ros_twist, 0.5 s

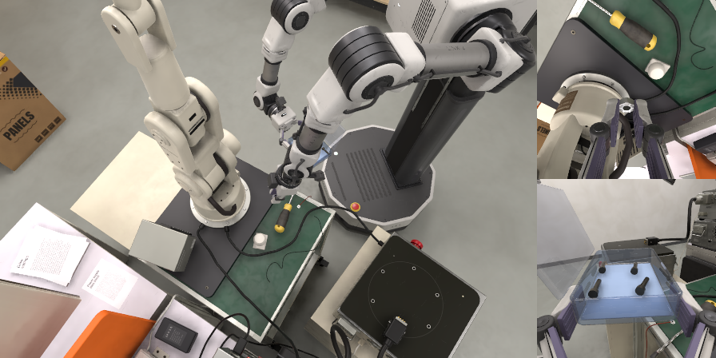R 444 106 172, -37 93 -1, 93 37 0, 87. L 578 281 212, 28 -7 -96, 8 100 -5, 15. Camera 645 680 1174, -5 -43 -90, -97 23 -5

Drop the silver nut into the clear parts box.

right_twist: {linear: {x: 0.000, y: 0.000, z: 0.000}, angular: {x: 0.00, y: 0.00, z: 0.00}}
right_gripper: {position: 0.070}
left_twist: {linear: {x: -0.097, y: -0.108, z: 0.050}, angular: {x: 0.00, y: -0.07, z: -0.65}}
left_gripper: {position: 0.000}
